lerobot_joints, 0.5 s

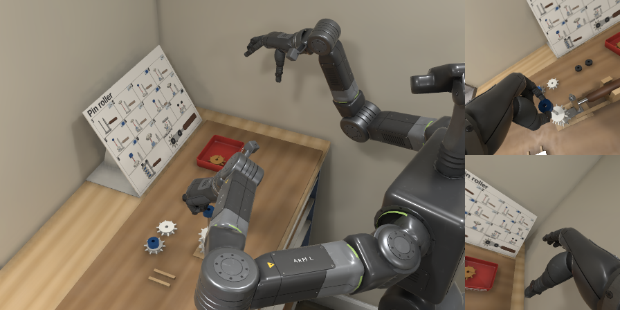R joints 67 13 -17 100 14 -102 19, 597 -182 331, 38 -1 -92, 92 0 38, 96, tips 15 -12 123, 21 106 124, 4 106 125, -13 107 122, -28 104 102. L joints 115 61 -110 125 64 -71 87, 456 231 167, 4 -15 -99, -96 -26 0, 13, tips 14 -27 124, 15 -64 125, 7 -45 63, -10 -43 56, -22 -42 51. Torso joints 317. Base. Camera -148 914 1100, 47 -61 -64, -78 -62 1
{"right_j1.pos": 67.2, "right_j2.pos": 12.8, "right_j3.pos": -16.9, "right_j4.pos": 100.0, "right_j5.pos": 14.2, "right_j6.pos": -101.9, "right_j7.pos": 18.7, "right_grip.pos": 100, "right_thumb_x.pos": 15.0, "right_thumb_y.pos": -12.1, "right_thumb_z.pos": 123.1, "right_index_x.pos": 21.1, "right_index_y.pos": 105.7, "right_index_z.pos": 124.2, "right_middle_x.pos": 4.0, "right_middle_y.pos": 106.3, "right_middle_z.pos": 125.3, "right_ring_x.pos": -12.5, "right_ring_y.pos": 106.7, "right_ring_z.pos": 121.6, "right_little_x.pos": -28.1, "right_little_y.pos": 104.4, "right_little_z.pos": 102.2, "left_j1.pos": 115.2, "left_j2.pos": 60.9, "left_j3.pos": -109.5, "left_j4.pos": 124.6, "left_j5.pos": 64.2, "left_j6.pos": -70.9, "left_j7.pos": 87.4, "left_grip.pos": 13, "left_thumb_x.pos": 14.5, "left_thumb_y.pos": -27.0, "left_thumb_z.pos": 123.9, "left_index_x.pos": 15.1, "left_index_y.pos": -64.5, "left_index_z.pos": 124.7, "left_middle_x.pos": 6.9, "left_middle_y.pos": -44.5, "left_middle_z.pos": 63.1, "left_ring_x.pos": -9.9, "left_ring_y.pos": -42.8, "left_ring_z.pos": 55.9, "left_little_x.pos": -21.9, "left_little_y.pos": -41.9, "left_little_z.pos": 50.8, "t1.pos": 317.4, "forward.pos": 0.0, "left.pos": 0.0, "turn_left.pos": 0.0}

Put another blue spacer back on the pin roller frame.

{"right_j1.pos": 67.2, "right_j2.pos": 12.8, "right_j3.pos": -16.9, "right_j4.pos": 100.0, "right_j5.pos": 14.2, "right_j6.pos": -101.9, "right_j7.pos": 18.7, "right_grip.pos": 100, "right_thumb_x.pos": 14.9, "right_thumb_y.pos": -12.0, "right_thumb_z.pos": 123.1, "right_index_x.pos": 21.1, "right_index_y.pos": 105.6, "right_index_z.pos": 124.2, "right_middle_x.pos": 3.9, "right_middle_y.pos": 106.3, "right_middle_z.pos": 125.3, "right_ring_x.pos": -12.6, "right_ring_y.pos": 106.7, "right_ring_z.pos": 121.6, "right_little_x.pos": -28.2, "right_little_y.pos": 104.3, "right_little_z.pos": 102.2, "left_j1.pos": 113.7, "left_j2.pos": 61.0, "left_j3.pos": -110.0, "left_j4.pos": 124.9, "left_j5.pos": 62.3, "left_j6.pos": -70.2, "left_j7.pos": 88.5, "left_grip.pos": 0, "left_thumb_x.pos": 17.4, "left_thumb_y.pos": -49.4, "left_thumb_z.pos": 116.9, "left_index_x.pos": 18.1, "left_index_y.pos": -44.4, "left_index_z.pos": 117.6, "left_middle_x.pos": 6.9, "left_middle_y.pos": -44.6, "left_middle_z.pos": 63.0, "left_ring_x.pos": -10.0, "left_ring_y.pos": -43.0, "left_ring_z.pos": 55.8, "left_little_x.pos": -21.5, "left_little_y.pos": -41.9, "left_little_z.pos": 50.7, "t1.pos": 317.4, "forward.pos": -0.1, "left.pos": 0.0, "turn_left.pos": 0.0}
